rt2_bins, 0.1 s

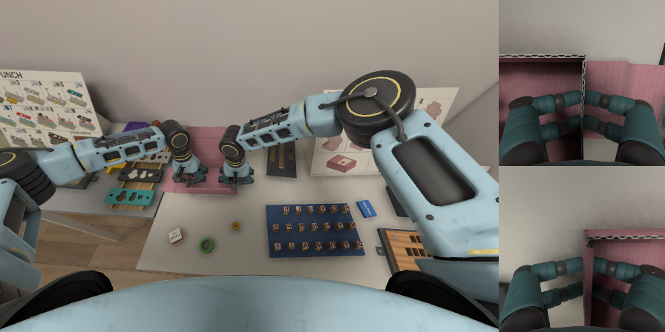R 435 42 1, 0 0 -100, 2 100 0, 1, tips 19 -4 105, 19 13 106, -19 13 106, -19 -3 104. L 441 212 -6, -12 0 -99, 3 100 0, 0, tips 19 7 107, 19 -7 107, -19 -6 106, -19 7 107. Base. Head 0 56. Camera 123 0 566, 56 0 -83, 0 -100 0

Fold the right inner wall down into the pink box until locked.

0 128 128 125 128 128 128 251 128 127 129 128 130 129 128 129 129 128 127 129 128 128 128 128 128 128 255 128 128 128 128 128 128 128 128 128 128 128 128 128 128 128 128 128
